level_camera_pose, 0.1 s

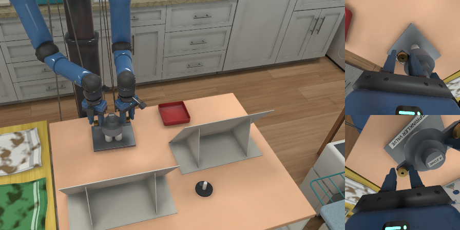R -259 1063 1033, 0 100 0, 97 0 -26, 35. L -125 1064 1065, 0 100 0, -72 0 -70, 35. Base. Camera 2040, 5 69 72, 100 -8 0
R435766508500600500597500474035 L469766516500600500428500430035 B500500500

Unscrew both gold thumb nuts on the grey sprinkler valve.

R435766508500600500594500467000 L469766516500600500423500436000
